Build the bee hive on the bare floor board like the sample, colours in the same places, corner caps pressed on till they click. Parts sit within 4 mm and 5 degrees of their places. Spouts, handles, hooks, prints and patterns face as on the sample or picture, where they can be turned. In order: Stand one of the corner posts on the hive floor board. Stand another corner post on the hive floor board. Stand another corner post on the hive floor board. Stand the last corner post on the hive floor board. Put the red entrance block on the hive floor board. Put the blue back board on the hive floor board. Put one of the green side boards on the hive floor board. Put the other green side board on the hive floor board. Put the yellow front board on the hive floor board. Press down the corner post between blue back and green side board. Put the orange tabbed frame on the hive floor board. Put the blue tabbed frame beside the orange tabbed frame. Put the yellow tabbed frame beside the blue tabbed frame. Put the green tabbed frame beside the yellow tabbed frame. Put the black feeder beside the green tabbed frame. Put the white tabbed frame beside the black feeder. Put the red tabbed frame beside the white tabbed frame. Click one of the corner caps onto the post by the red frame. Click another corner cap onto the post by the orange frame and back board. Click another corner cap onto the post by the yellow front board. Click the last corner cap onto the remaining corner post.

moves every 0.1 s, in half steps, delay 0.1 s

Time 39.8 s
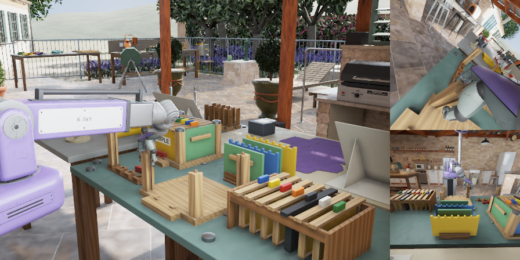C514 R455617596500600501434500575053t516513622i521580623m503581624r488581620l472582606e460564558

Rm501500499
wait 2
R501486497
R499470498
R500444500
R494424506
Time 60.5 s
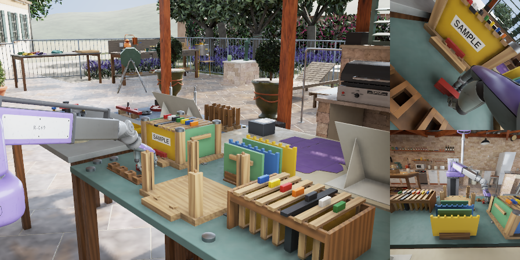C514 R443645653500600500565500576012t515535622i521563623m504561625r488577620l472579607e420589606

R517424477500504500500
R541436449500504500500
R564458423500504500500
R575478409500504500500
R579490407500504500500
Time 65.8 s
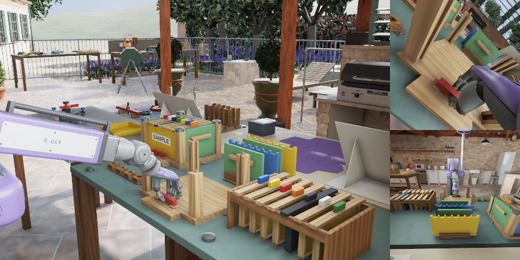C514 R474642567505600500571496571012t514536621i521564622m504562625r488577620l472579607e438584528

hold
Rt503487500i500504500m500505500r500497500l500497500
Rt505486500i499504500
Rt507484501i498504500m501505500
Rt500489500i500504500m500505499l501497501
Rt497496500i501505500m500504499l501497501
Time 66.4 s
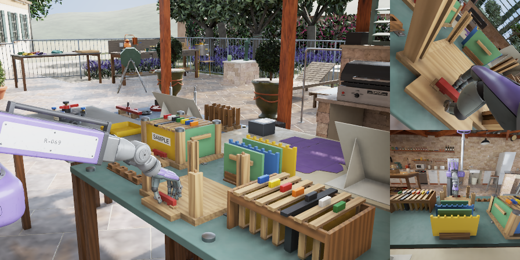C514 R474642567505600500571496571031t520522622i520568622m505567625r488574620l472576607e438584528

Rt495501500i501506500m499504499
Rm500505499l500502500
hold
hold
hold
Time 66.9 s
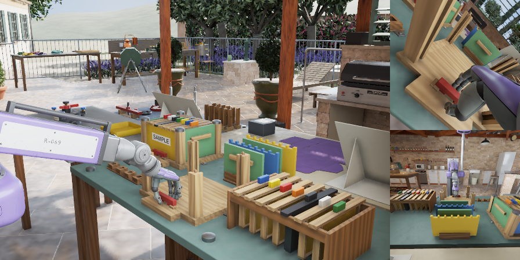C514 R474642567505600500571496571038t515521622i521574622m504574623r488574620l473576607e438584528

hold
hold
R498500499
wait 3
R500484497t500504500i500499500m500497500r500495500l500496500
R501466498t500505500i500498500m500495500l500495500
R504438501t500505500
R509414508i500497500m500497500l500498500
R517398514
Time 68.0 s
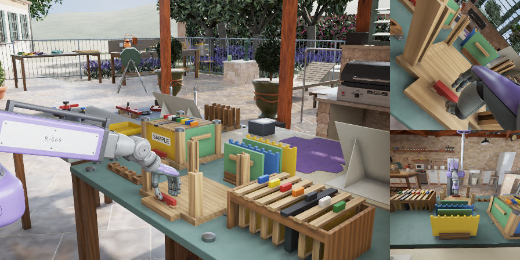C514 R474636567505600500571496571031t515525622i521572622m504570623r488569620l473571607e438580528

R523394522
R526408525i500498500
R524428524
R520450517
R514468512t500507498m500498499
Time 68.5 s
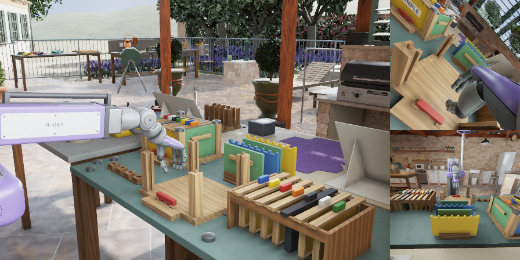C514 R479614572505600500571496571027t515527622i521569622m504569623r488569620l473571608e442562533

R507484504t500501500i500502500m500499500
Rt500499500i500499500
Rt501507498i500498500m500498500
Rt502517494i500492499m500495499
Rt500498500i500502500m500501500
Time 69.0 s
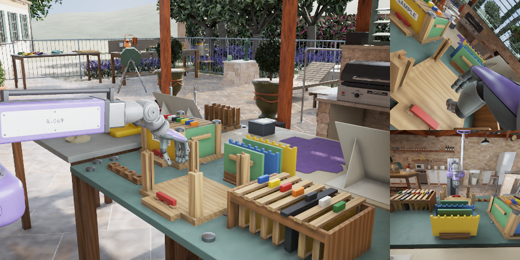C514 R481610574505600500571496571024t515529621i521568622m504567623r488569620l473571608e444559534

Rt499492502 B503501500
Rt498488504i500503501 B511504500
B523509500
B536515499
R502502504 B546519499
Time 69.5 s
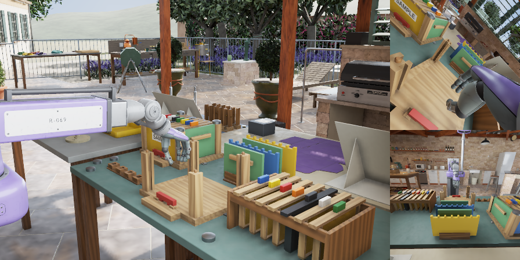C514 R483610578505600501571496571026t515528622i521569623m504568623r488569620l473571608e446559538

B553521500
B558523500
B561525500
B558524499
B555522499
